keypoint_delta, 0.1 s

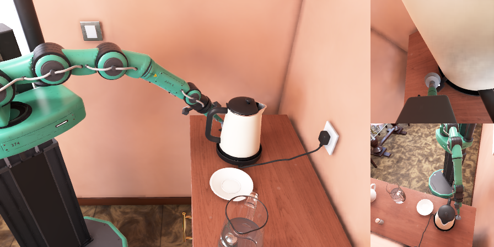R 176 761 996, 59 76 26, -4 35 -93, 40. Camera 795, 0 60 80, 100 1 0

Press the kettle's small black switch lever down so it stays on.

R490482495501501501500501501
